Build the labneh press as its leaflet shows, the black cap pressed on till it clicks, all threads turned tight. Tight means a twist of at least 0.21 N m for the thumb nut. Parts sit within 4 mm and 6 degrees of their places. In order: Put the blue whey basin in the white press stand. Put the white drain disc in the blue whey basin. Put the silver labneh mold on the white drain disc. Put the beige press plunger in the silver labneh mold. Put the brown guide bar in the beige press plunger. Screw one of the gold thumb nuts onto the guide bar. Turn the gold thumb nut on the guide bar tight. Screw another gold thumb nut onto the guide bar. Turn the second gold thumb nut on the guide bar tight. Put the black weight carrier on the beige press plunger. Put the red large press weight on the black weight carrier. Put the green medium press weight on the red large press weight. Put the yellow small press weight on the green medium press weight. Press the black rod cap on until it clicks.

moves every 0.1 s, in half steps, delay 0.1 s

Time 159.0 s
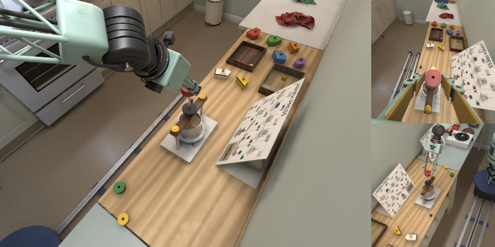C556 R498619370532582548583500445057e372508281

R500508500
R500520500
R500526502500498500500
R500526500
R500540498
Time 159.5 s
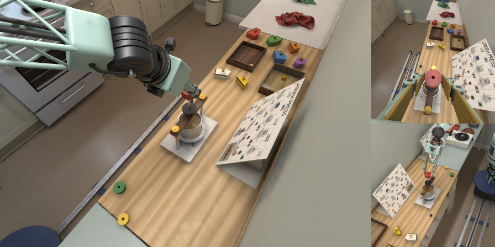C556 R499624371531582548584500446057e374510282

R498560498
R498572500
R500568500
R500550498
R500534498500500500514
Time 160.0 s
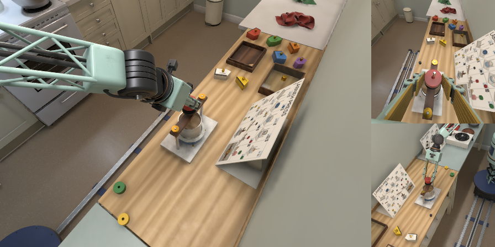C556 R499642371531582548584500446057e378517284

R498514498
hold
hold
hold
hold
R492480489
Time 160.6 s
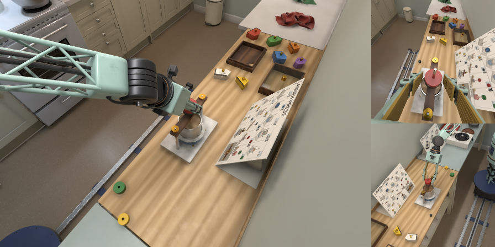C556 R498644370531582548584500446071e379518284

R482462475
R470460462
R461482458498500502500
R445510446
R429526436498500502494
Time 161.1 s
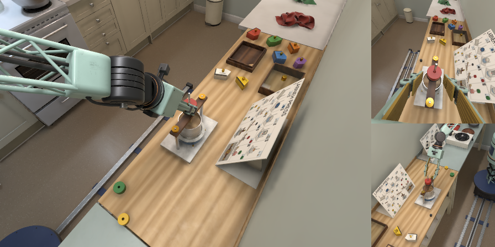C556 R491637362532582548584499445071e372505278

R424540433
R423546435
R421548436
R421550436499498504500
R423552437
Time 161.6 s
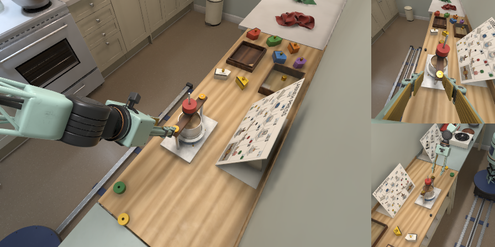C556 R470648344533581548583499445065e365495270

R423554437
R421556440
R421556438
R423558439
R424558441
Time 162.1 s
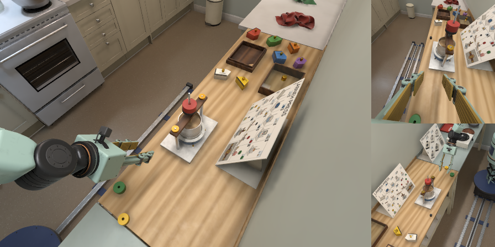C556 R450662326533581548583499445065e365493264

R424560441
R424562441
R428564445
R435562448
R451554461
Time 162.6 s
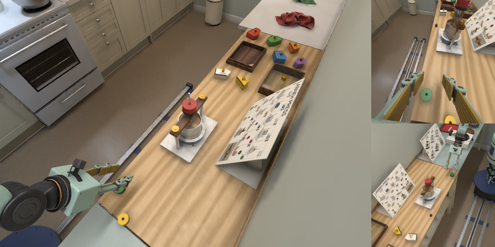C556 R430679310533581548584499445065e371497259

R470540476
R484524490
R495508497
hold
hold
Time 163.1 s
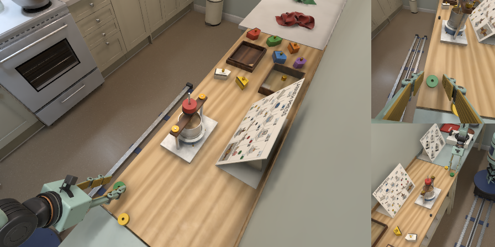C556 R424686305532582548584500445065e375501258

R500516502500500500500
R500532502
R502540500
R500538498
R500532500
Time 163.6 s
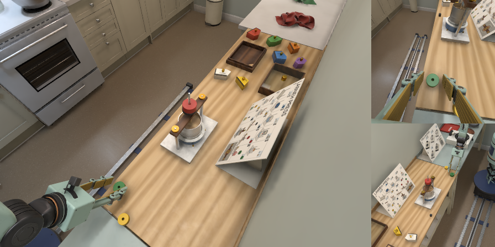C556 R424692305531582548584500446065e380508260

R500526500
R500512500
hold
R498500500
R498500500500500500473
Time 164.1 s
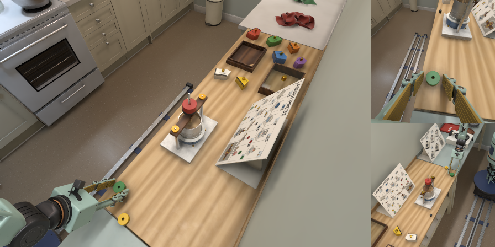C556 R424697305532582548584500445065e382511260

hold
hold
hold
hold
hold
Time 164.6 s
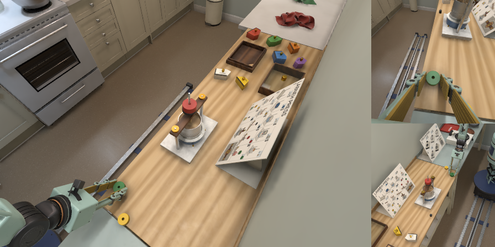C556 R424697305531582548584500445048e382511260

hold
hold
R505478503
R511452508
R526432524
R545424539
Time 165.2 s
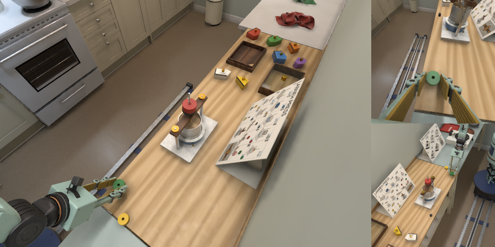C556 R427688308531582548584500445048e377504260

R557420550
R561420551
R563424553
R563424555503502495500
R562424555
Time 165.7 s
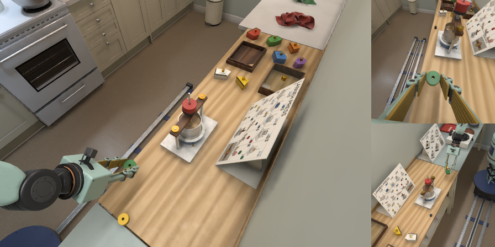C556 R443668322531582548584500445048e366493264

R563426555
R563426555
R564428559
R566426558504500497500
R568428558
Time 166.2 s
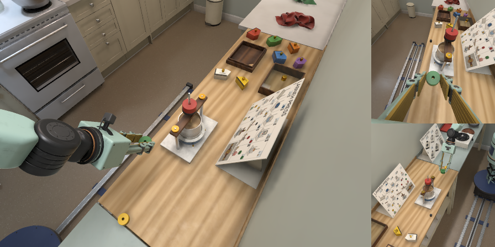C556 R461648337531582547584500445048e361491268

R566428558
R566430560
R568432560
R568434560
R569434562
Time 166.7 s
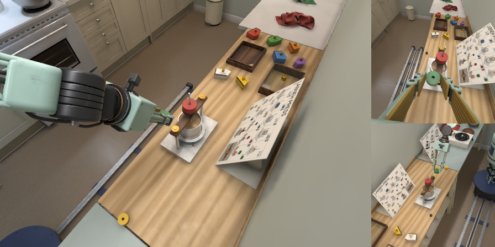C556 R479630353530583547584501446048e364495273

R569438564
R571446564
R566456560
R550480545
R531502529
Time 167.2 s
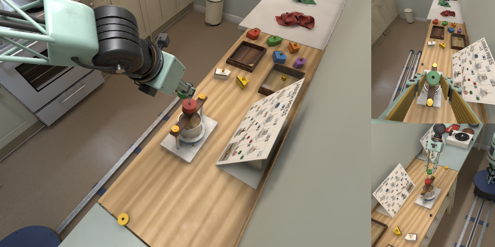C556 R497618368530583547584500446048e371507281

R513506516
R503502504
hold
hold
R498500500
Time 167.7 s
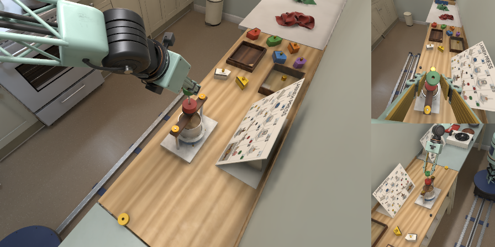C556 R499619370532581549584500445048e372508281

hold
R498498500
R498498500
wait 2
R500510500
R500522500500500502500
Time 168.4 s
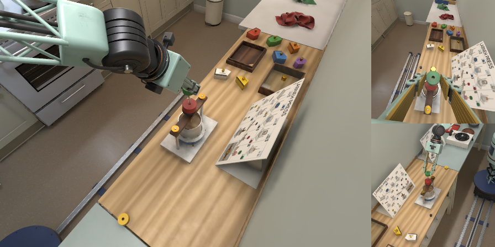C556 R498619370532581549584500445048e372508281

R500530500
R498532498500500500500
R498546498
R500562500
R500558500
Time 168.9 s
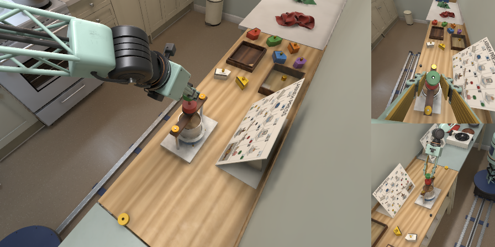C556 R498630370532582548584500445048e375513283

R500538500500500500513
R498514498
hold
R500502500
hold
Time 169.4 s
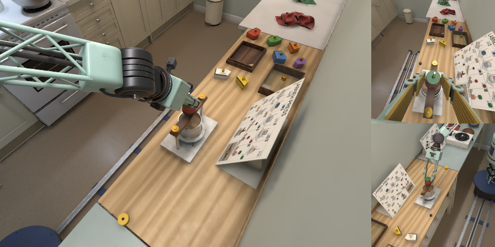C556 R498637370532581549584500445061e377515283

hold
hold
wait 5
R494482487
R486464476
R476460463
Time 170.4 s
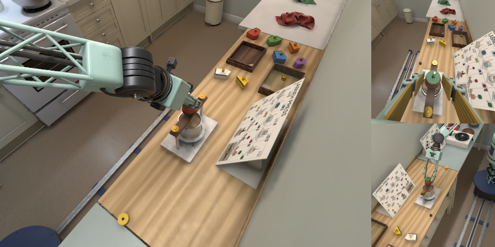C556 R497635369532581549584500445061e375511281

R469478456
R460504440498502502500
R449522425
R447534421498504502500
R445540422498504502497
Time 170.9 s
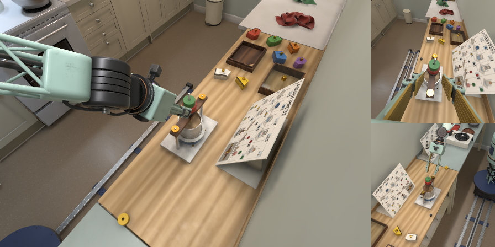C556 R487634353533581548583500444061e368498272

R443544422498504502500
R445546422498504502500
R445548424497504505500
R445548424497504505500
R445548424499504504500
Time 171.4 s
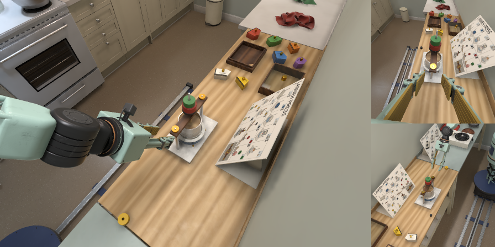C556 R472645331536581547580499439058e364492263

R443550422499504504500
R445552424
R445552426496504503500
R445552426
R444552426499504504500
